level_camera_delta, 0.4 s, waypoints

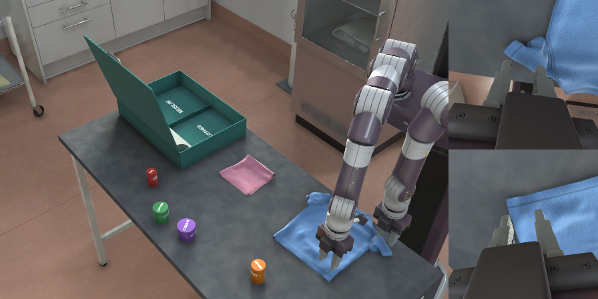R 302 1254 930, -3 100 -2, -63 0 78, 33. L 489 1254 1016, 6 100 4, -63 0 78, 33. Base. Camera 1317, 0 66 75, 100 0 0

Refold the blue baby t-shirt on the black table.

R497545496501500499500 L497544496504500496500 B500500500
